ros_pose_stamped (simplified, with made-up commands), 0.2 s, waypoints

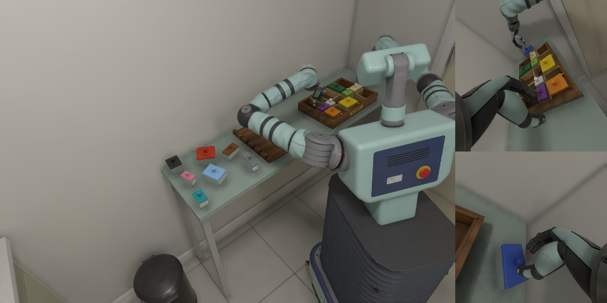R 744 -327 94, 0 0 -100, 99 -12 0, 36, tips 12 15 104, 20 64 105, 5 63 105. L 504 57 143, 0 0 -100, -69 72 0, 36, tips 12 -15 104, 20 -64 105, 6 -64 106. Base. Camera -584 588 978, 73 -6 -68, -20 -97 -13
right_pose: {position: {x: 0.7441, y: -0.3272, z: 0.0938}, orientation: {x: -0.748, y: -0.663, z: 0.002, w: 0.000}}
right_gripper: {position: 0.0358}
right_thumb: {thumb_x: 0.0123, thumb_y: 0.0149, thumb_z: 0.1044}
right_index: {index_x: 0.0198, index_y: 0.0635, index_z: 0.1052}
right_middle: {middle_x: 0.0049, middle_y: 0.0632, middle_z: 0.1050}
left_pose: {position: {x: 0.5044, y: 0.0570, z: 0.1426}, orientation: {x: -0.372, y: 0.928, z: 0.002, w: 0.000}}
left_gripper: {position: 0.0364}
left_thumb: {thumb_x: 0.0122, thumb_y: -0.0148, thumb_z: 0.1045}
left_index: {index_x: 0.0197, index_y: -0.0637, index_z: 0.1053}
left_middle: {middle_x: 0.0057, middle_y: -0.0639, middle_z: 0.1056}
base: {forward: 0.0000, left: 0.0000, turn_left: 0.000}

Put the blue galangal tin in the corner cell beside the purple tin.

right_pose: {position: {x: 0.7438, y: -0.3275, z: 0.0899}, orientation: {x: -0.748, y: -0.663, z: 0.002, w: 0.001}}
right_gripper: {position: 0.0228}
right_thumb: {thumb_x: 0.0123, thumb_y: 0.0239, thumb_z: 0.1044}
right_index: {index_x: 0.0198, index_y: 0.0555, index_z: 0.1052}
right_middle: {middle_x: 0.0049, middle_y: 0.0552, middle_z: 0.1050}
left_pose: {position: {x: 0.5046, y: 0.0568, z: 0.1421}, orientation: {x: -0.372, y: 0.928, z: 0.002, w: 0.000}}
left_gripper: {position: 0.0361}
left_thumb: {thumb_x: 0.0122, thumb_y: -0.0145, thumb_z: 0.1045}
left_index: {index_x: 0.0196, index_y: -0.0638, index_z: 0.1053}
base: {forward: 0.0000, left: -0.0001, turn_left: 0.000}
